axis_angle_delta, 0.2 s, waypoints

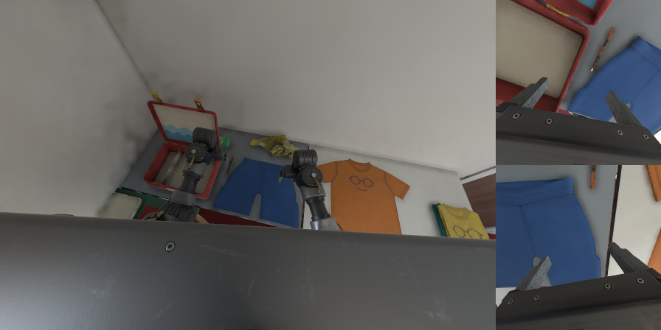R 451 -195 116, 0 0 -100, 0 -100 0, 110. L 507 191 148, 0 0 -100, 0 -100 0, 110. Base. Head 3 61. Camera 116 3 863, 48 3 -88, 5 -100 0

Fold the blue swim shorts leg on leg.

right position: 0.0 0.0 -1.5
left position: 0.0 0.0 -1.5
base: 0.0 0.0 0.0
